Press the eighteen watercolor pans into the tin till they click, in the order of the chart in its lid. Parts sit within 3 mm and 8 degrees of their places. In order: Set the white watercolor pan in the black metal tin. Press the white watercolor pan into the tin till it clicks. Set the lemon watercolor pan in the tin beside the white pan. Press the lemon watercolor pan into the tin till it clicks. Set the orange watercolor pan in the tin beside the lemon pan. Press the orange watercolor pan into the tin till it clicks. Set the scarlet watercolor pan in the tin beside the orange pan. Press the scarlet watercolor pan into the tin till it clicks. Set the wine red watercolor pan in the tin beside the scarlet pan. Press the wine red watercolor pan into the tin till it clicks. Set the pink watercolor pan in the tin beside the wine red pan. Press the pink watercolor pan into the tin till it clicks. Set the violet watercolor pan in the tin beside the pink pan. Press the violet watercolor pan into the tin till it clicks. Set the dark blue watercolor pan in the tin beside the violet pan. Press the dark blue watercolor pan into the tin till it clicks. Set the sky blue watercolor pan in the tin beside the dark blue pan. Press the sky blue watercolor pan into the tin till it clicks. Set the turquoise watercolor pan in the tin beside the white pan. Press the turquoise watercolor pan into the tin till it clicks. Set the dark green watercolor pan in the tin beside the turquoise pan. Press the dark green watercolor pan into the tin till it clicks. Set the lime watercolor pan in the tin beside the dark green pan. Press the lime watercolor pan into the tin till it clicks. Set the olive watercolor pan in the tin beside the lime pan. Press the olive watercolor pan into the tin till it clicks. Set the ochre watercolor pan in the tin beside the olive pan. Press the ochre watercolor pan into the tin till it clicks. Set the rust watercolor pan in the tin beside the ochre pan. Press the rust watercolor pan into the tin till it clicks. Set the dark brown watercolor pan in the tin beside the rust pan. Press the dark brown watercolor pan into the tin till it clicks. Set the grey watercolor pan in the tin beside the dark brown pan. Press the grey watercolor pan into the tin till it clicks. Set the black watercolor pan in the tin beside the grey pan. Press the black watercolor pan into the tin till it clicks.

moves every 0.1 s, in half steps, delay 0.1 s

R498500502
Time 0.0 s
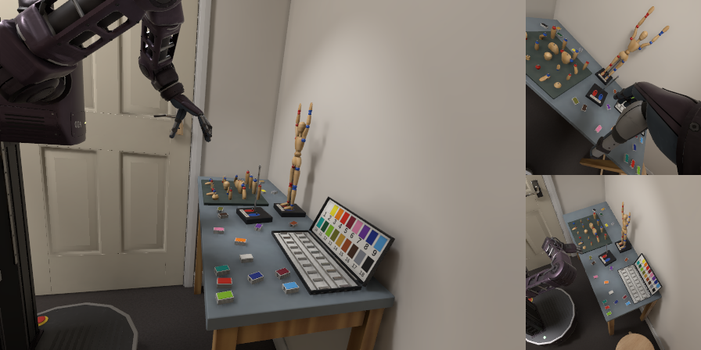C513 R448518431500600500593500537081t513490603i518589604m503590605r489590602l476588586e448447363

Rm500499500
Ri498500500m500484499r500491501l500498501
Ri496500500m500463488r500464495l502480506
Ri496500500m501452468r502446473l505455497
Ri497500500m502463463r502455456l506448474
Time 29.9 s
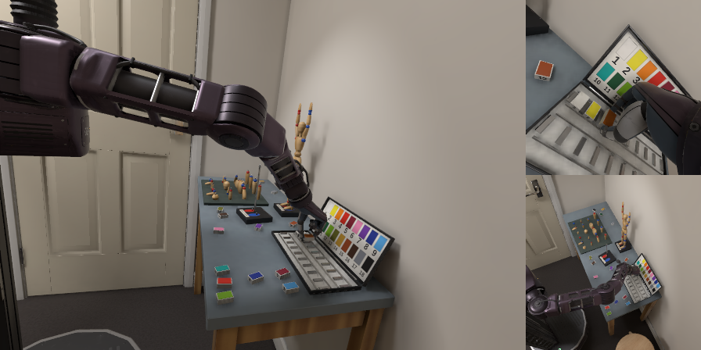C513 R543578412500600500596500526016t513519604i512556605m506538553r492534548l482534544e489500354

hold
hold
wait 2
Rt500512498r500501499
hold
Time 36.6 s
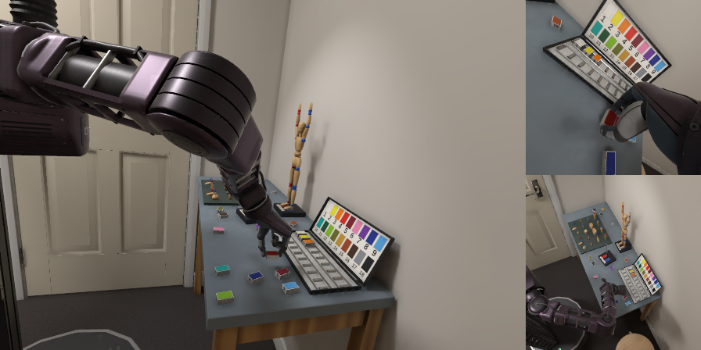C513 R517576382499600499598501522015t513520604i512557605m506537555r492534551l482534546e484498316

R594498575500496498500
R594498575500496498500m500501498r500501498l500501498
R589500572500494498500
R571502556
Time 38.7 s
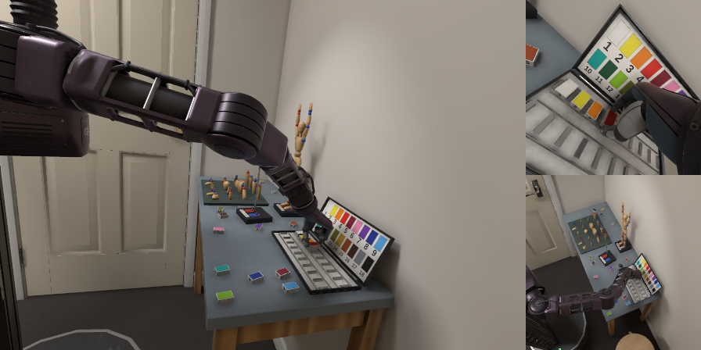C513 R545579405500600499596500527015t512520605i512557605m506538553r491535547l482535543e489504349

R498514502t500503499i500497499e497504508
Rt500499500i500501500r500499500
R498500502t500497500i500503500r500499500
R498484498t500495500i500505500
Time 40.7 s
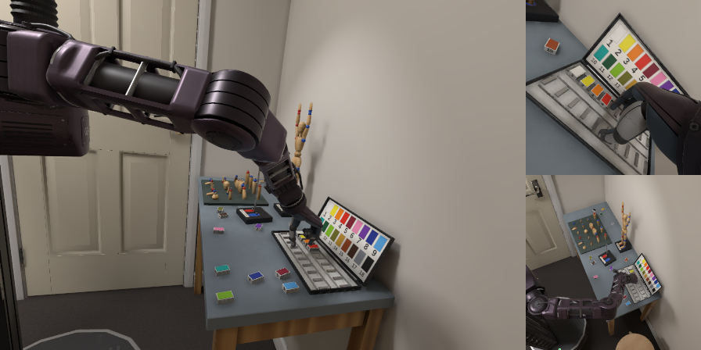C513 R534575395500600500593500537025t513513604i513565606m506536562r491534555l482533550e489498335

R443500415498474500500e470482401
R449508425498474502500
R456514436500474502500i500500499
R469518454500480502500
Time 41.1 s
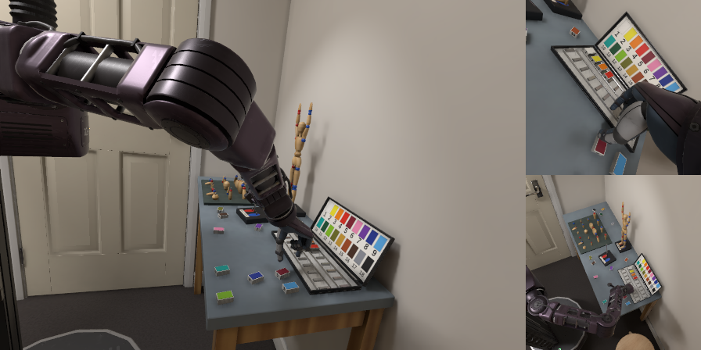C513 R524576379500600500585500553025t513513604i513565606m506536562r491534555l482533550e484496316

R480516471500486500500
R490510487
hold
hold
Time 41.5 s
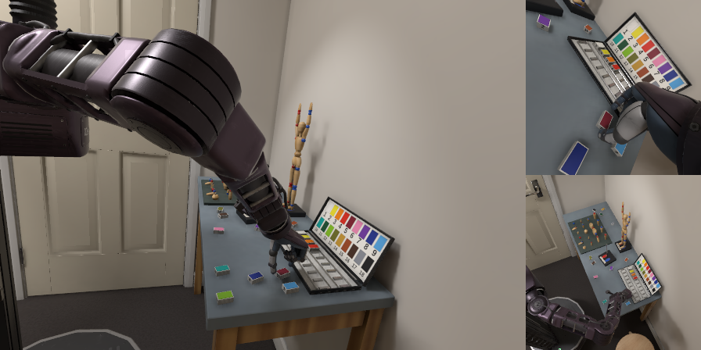C513 R520579374500600500580500560025t513513604i513565605m506536562r491534555l482533550e480497308

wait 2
R498508502t500505500i500496500
R500518502
R500518500t500505500
R500510500500502500500t500504500i500496500
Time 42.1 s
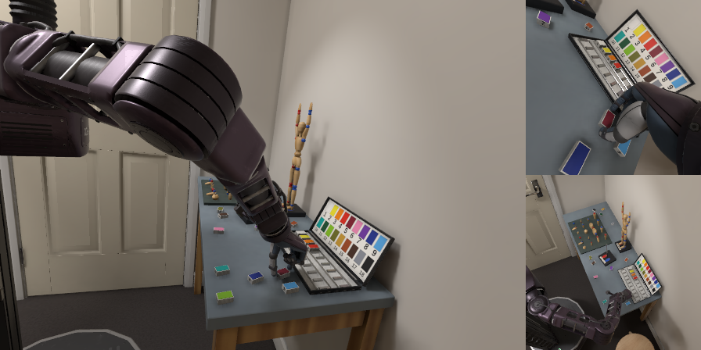C513 R521581374500600500580500560020t513517605i513562605m506536562r491534555l482533550e480498309

Rt500504500
R498498502t500504500i500496500
R498482502t500501500i499500500
R501468504t500505499i500496499m500500499
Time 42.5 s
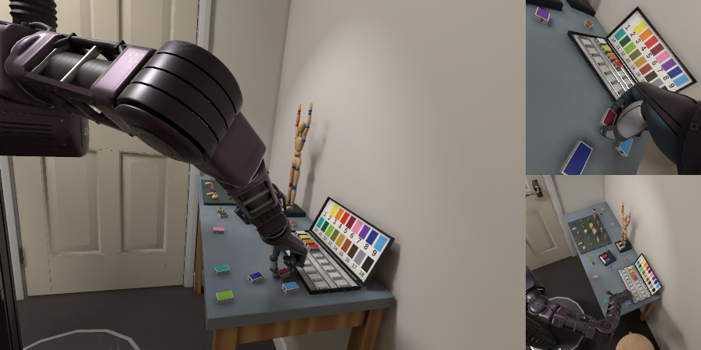C513 R521582374500600500581500559016t513519605i513559605m506536562r491534555l482533550e480499309

R512462514500510500500t500509498i501491498m500500498r500500498l501500498
R531468530500520500500t501511497i502489497m500500497
R556482554500524500500r500500497
R577492572500526500500t501512497i502488497m500500497l501500498
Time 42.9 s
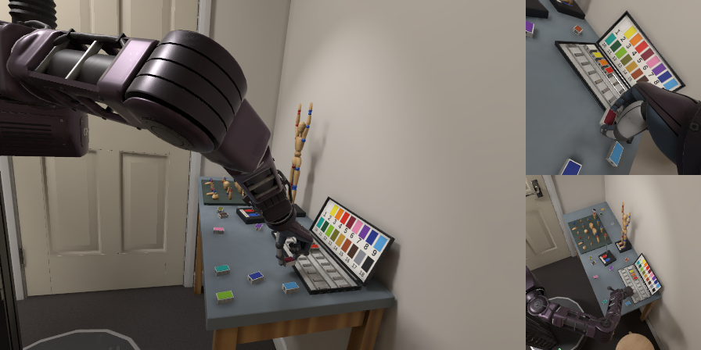C513 R525575377500600500585500552014t513521604i513558605m506536560r491534554l482533548e481496311

R587498584500526500500i501489498m500500497r500500498
R584500581500526498500r500500498l500500498
R570504567500526498500m500500497r500500498l500500498
R549508545500526498500
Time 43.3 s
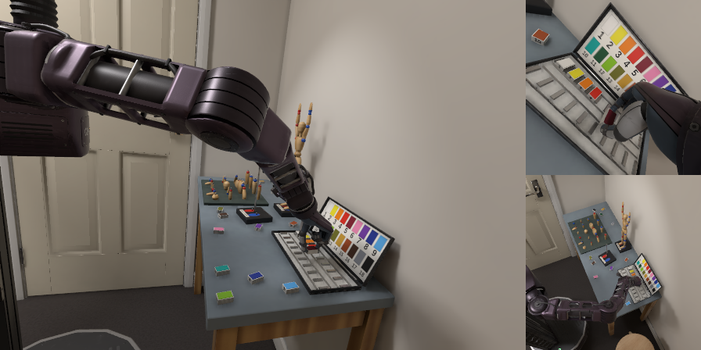C513 R541575393500600500593500537014t513521604i513558605m506536557r492533551l483533546e488498331

R526514527m500500497r500500498l500501498
R512518514500508498500
R503514506
Rm500501499r500501498l500501499
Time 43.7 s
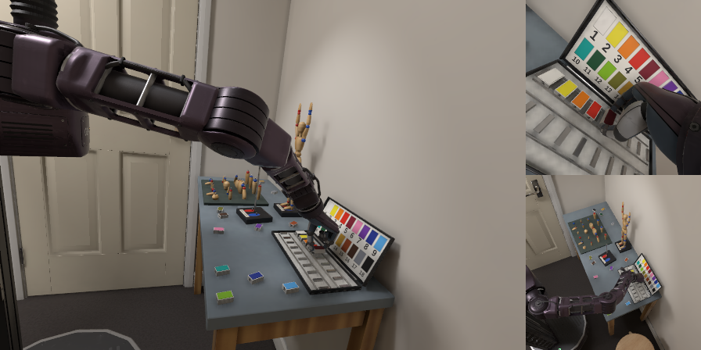C513 R547579398500600500596500527014t513521604i513558605m506536554r492533549l482534544e489502343

hold
hold
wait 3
R498508500t500506499i500494499r500501500
R500514500500502500500t499500500i500499500r500500499
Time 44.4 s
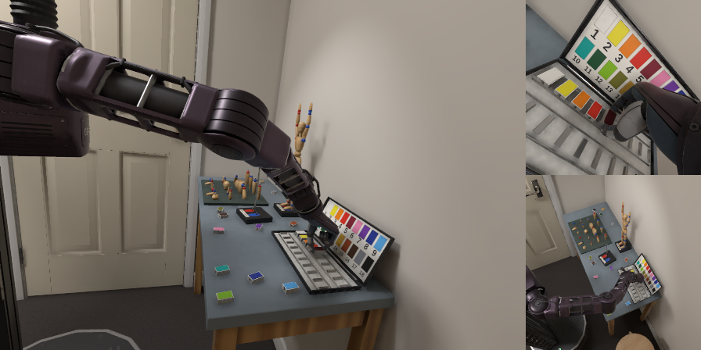C513 R547579398500600500596500527015t513521604i513558605m506537553r492534548l482534543e489503344

R500512500t500498500i500502500r500499500
R498500500t500496500i500504500r500499500
R496486499t500495500i500506500m500500502r500500502l500500501
R494474499t500495500m500500505r500500503
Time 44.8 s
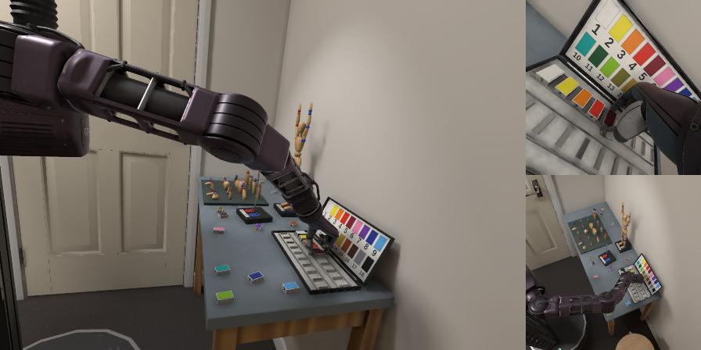C513 R547581398500600500597500526019t512518604i512561605m506537553r492534548l482534543e489505344

R475476496m500498506r500501505l500499504
R458488492m500499506r500500505l500499503e499482468
R462500491m500500505r500499503
R481510495r500499502l501499503
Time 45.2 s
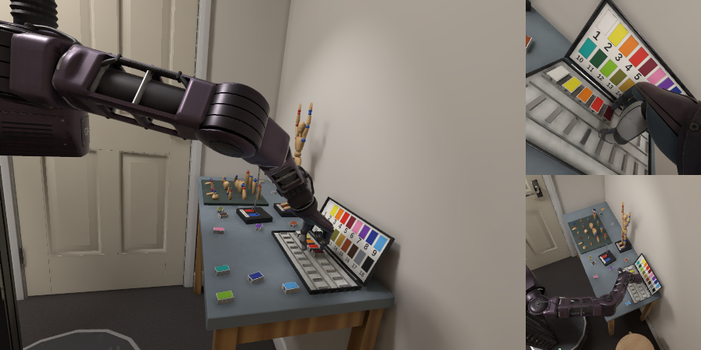C513 R542577397500600500597500526025t512513604i513565605m506536559r492534553l482533547e489501340

R490524499r500500502
R492534499
R490546497l500500501
R491548495l500500501
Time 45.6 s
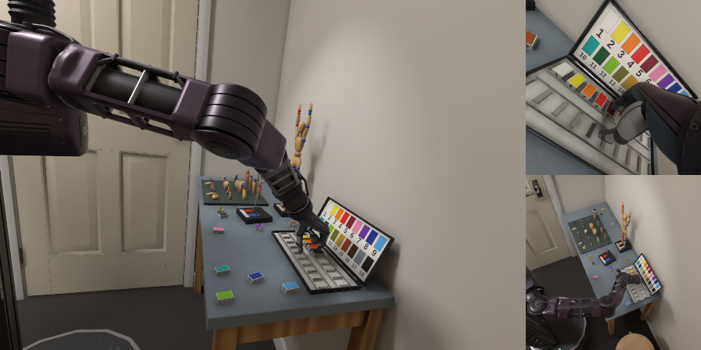C513 R540579397502600501597497526026t512513604i512566605m506537562r492534555l482532549e489502339

R497518496
R500486498i502498502
R489476506e504472497
R466474513499502504500i501498501
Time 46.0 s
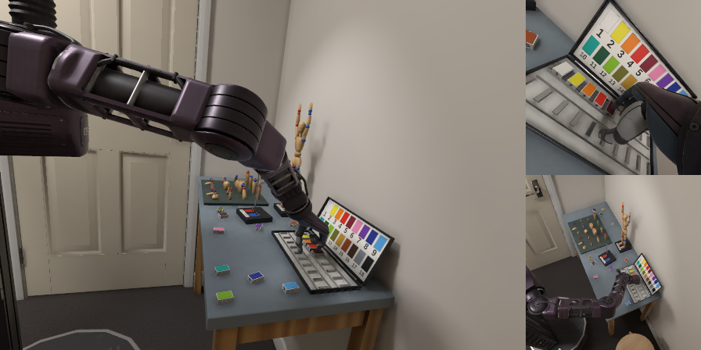C513 R540578397501600500597499526026t512513604i513566606m506537562r492534555l482532550e489503338

R431484524498504502500i500499500
R410492531498506500500
R400498535500506500500i499500499
R398500535500506502500e502500516
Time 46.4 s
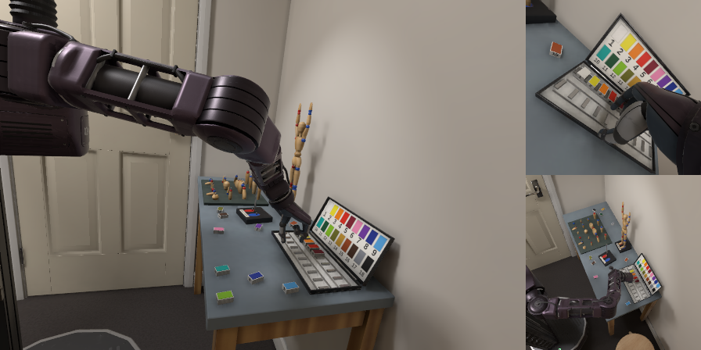C513 R527575401501600499597499523025t512513604i513565606m506537562r492534555l482532550e489500337

R398500535500506502500e502506526
R400498535e502506528
R398498535500504500500e501508538
R398500535500506500500e502496556
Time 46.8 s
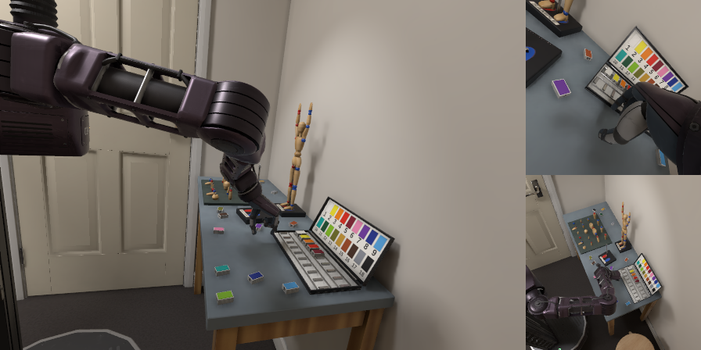C513 R506575408500600500598500520025t512513604i512565605m506537562r492534555l482532550e489501341

R398500535500506500500e501476579
R400502535500506500500e497470591
R410508531498504500500e491474592
R425514527498504502500e485478589
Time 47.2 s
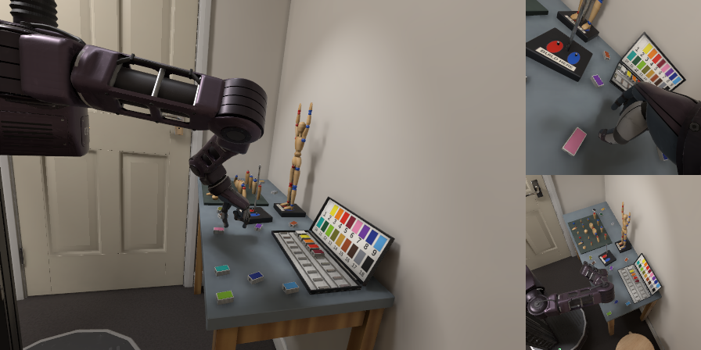C513 R486576414501600500599499516025t512513604i512565605m506537562r492534555l482532550e489498356

R446516518498504502500e484484571
R465514511500504500500e487494548
R482508505e493498523
hold
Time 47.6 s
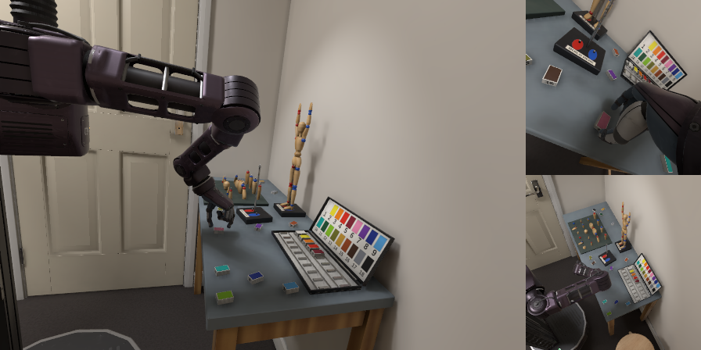C513 R477579417500600500599500513025t512513604i512565605m506537562r492534555l482532550e486495370

hold
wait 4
R496500503
hold
hold
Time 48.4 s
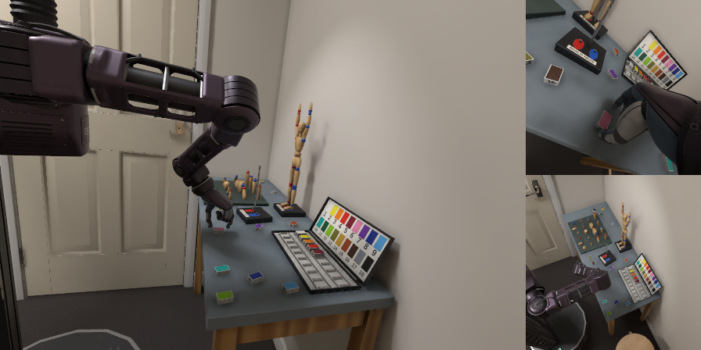C513 R476579417500600500599500513025t512513604i512565605m506537562r492534555l482532550e485495371

hold
R498510502t500505500i500495500e497500508
R496520503e496504513
R496518503e494500517
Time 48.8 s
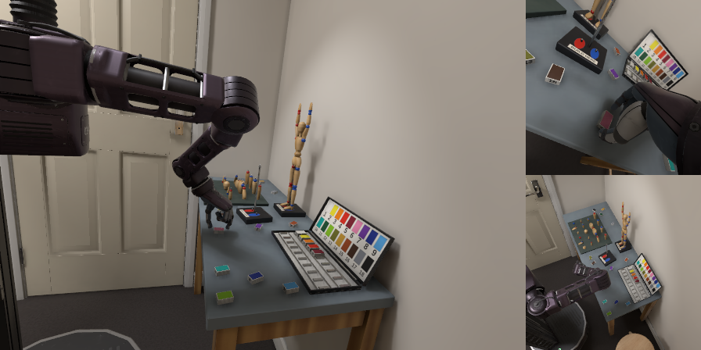C513 R476580417500600500599500513022t512515604i512563605m506537562r492534555l482532550e485495372

R498512502t500504500i500495500e496498513
Rt500504500e497494508
R498498500i500495500
R496484501t500502500i500498500
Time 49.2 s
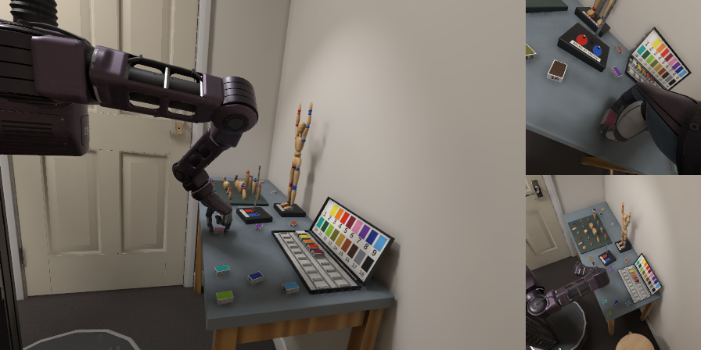C513 R476582418500600500599500513017t512519605i512559605m506537562r492534555l482532550e484495374

R500468500t500506499i501493499m499500499r500500499l500501499
R515462494500498500500t501511497i502489497m500500497r500500497l500500498
R536468485500496500500t501512497i502488497l501500498
R565480474500494500500t501513497i502487497m500500497l501500498
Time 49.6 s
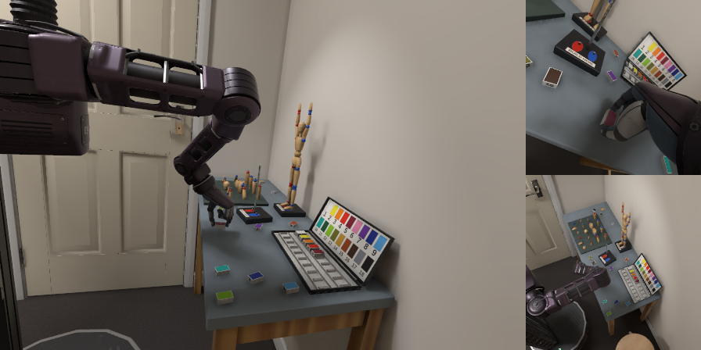C513 R478577417500600500599500514015t512519604i513557605m505537560r492534554l482533549e485491372

R588492467500494500500m500500497r500500498l501500498
R601498461t501513497r500500498l500500498e516500417
R604498463500496500500m500500497r500500498l500500498e513520409
R603500461500494500500e511534406
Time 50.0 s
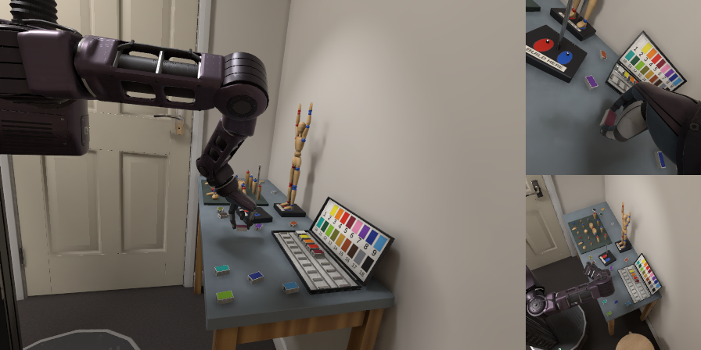C513 R496575411500600500599500517015t512520604i513557606m506537557r492534551l483533546e488487359

R601500461m500500498r500500498l500500498
R601498461500494498500m500500498r500500498
R601498461
R601498461500496498500
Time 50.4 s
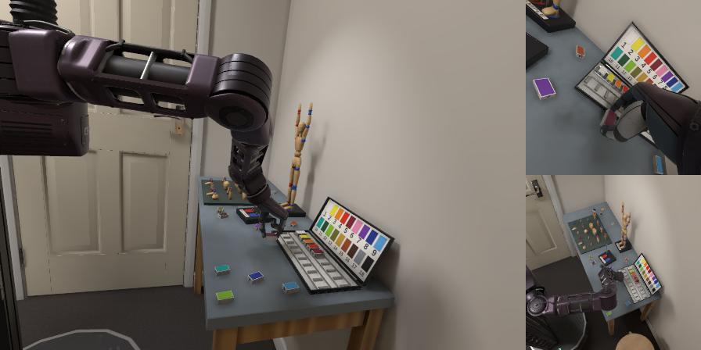C513 R517575403500600500598500521015t512520604i513557606m506537554r492534549l482533544e490491344

R603498459500496500500m500501499r499501499l500501499
R599498461500494500500
R598498464500494498500e495536482
R579502470500494498500e496544484
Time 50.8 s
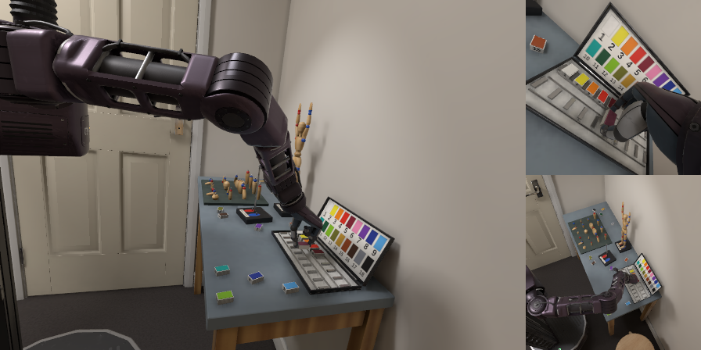C513 R538575396499600499597501525015t512520604i513557606m506538553r491534548l482534543e490492341

R555510476500496498500e497542494
R531516489t502513497r500501499l500501499
R514520496
R504514499
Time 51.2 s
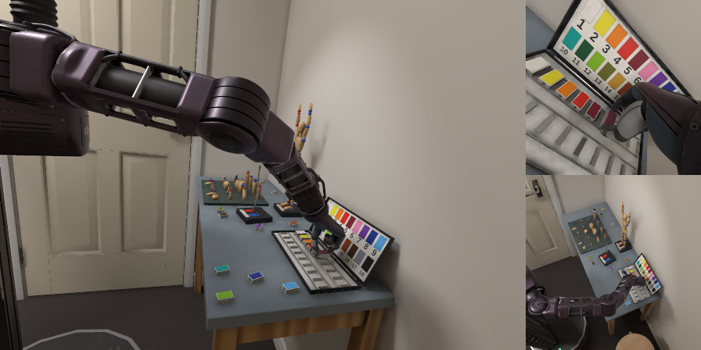C513 R548578392500600499596500527015t513520604i513557606m506538553r491535547l482534543e489500339

hold
hold
hold
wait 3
R498506502500502500500t501507499i501494499
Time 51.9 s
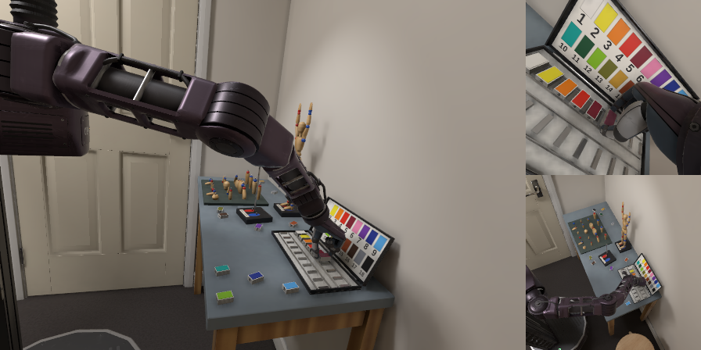C513 R549579392500600499596500527016t513520604i513557606m506538553r491535547l482535543e489501340

R497512505500504500500t499500500i500499500
R497510505t500498500i500502500
R498500502t500496500i500504500
R496486501t500493500i500508500m500499502r500500501l500500501
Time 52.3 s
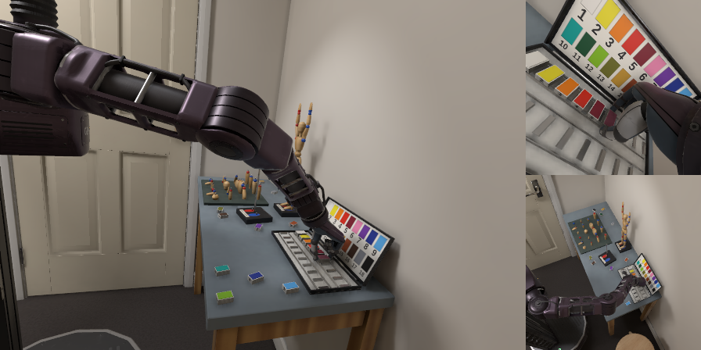C513 R549581392500600499597500525018t513518604i513559606m506538553r491535547l482535543e489502341

R492474499m500499505r500499505l500499504
R475476494t500497500m500498506r500499504l500499503
R458488488i500501500m500499506l501499505
R462500491t500501500m500500505r500500502
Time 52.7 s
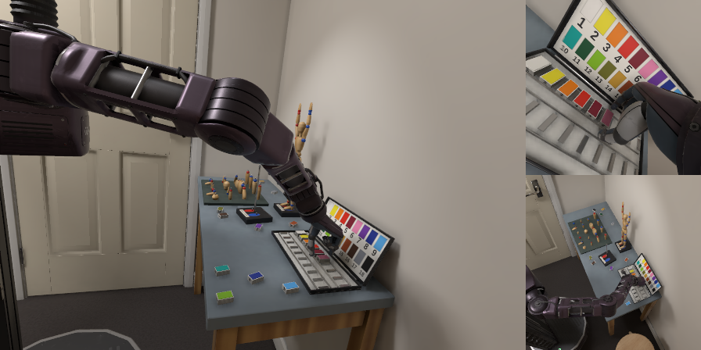C513 R546578391500600499597500525026t513512604i513566606m506536558r492534551l482534546e489500339

R479508495l501499503
R490524497r500500502l500499502
R492536499r500500502l500500501e499514510
R491546495i500499499l500500501
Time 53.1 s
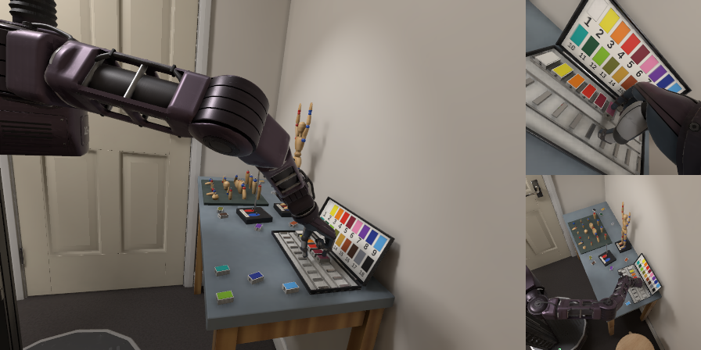C513 R542579390501600500597499525026t513513605i513566606m506536562r492534553l482533549e488500335

R491550495r500500502
R497520496
R500486500i501496502
R495476509497490508500
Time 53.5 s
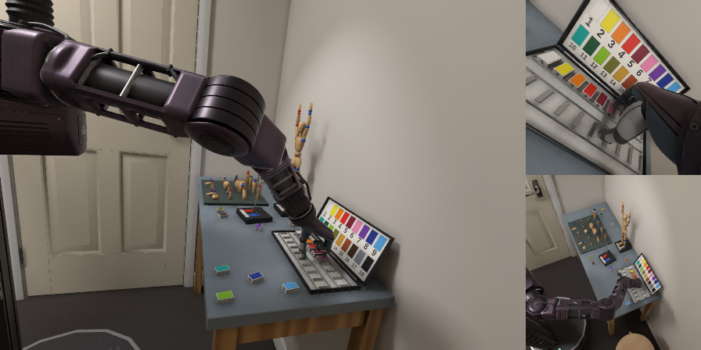C513 R542579390503600501597497525027t513513605i513568604m506536562r492534555l482533550e488501335

R481474521499478504500i500496501
R463484538498470502500i500499500
R455492549500464500500i500501500
R449498556500462500500e502488512
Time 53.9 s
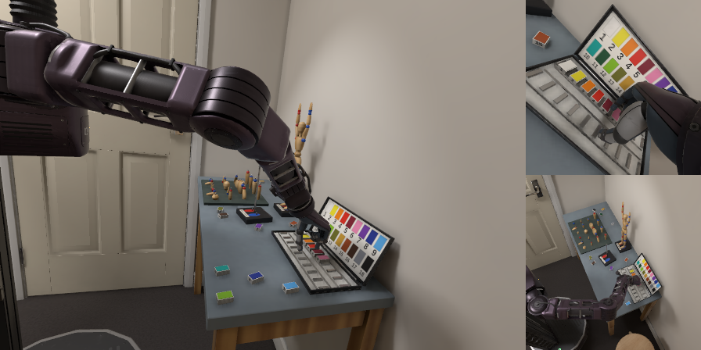C513 R538576395500600500592500540025t513513605i513564606m506536562r492534555l482533550e489498334

R449498556500462500500
R449498556500462500500
R449500556500462502500
R447500556500460502500
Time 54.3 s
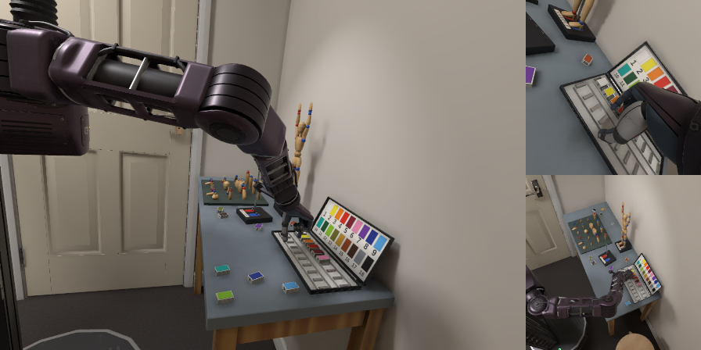C513 R528576406501600500578500562025t513513605i513565606m506536562r492534555l482533550e489496337

R449498556500462500500
R449498556500462500500
R449498556500462500500
R447502556500462500500e501500534
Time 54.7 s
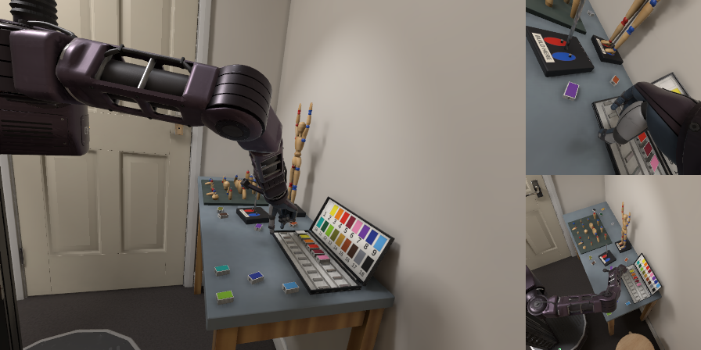C513 R518576417500600500559500581025t513513605i513565606m506536562r492534555l482533550e490495343

R449506554500462500500e499500536
R453510549500462500500e500504538
R460512542500462500500e499508535
R472512530500470500500e498512525
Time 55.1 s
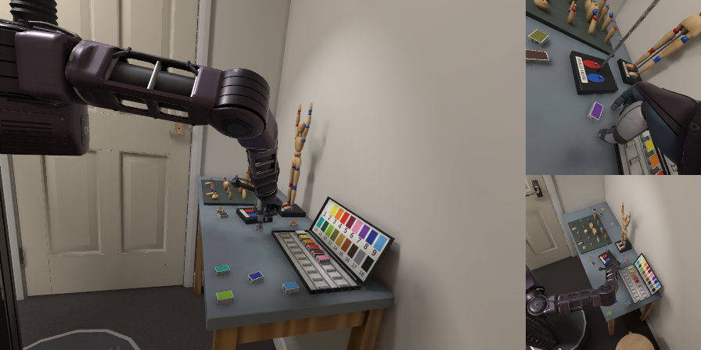C513 R508577427500600500535500594025t513513605i513565606m506536562r492534555l482533550e489495350

R482508519500480500500e498512514
R491506509500490500500e499510508
Re498504502
hold
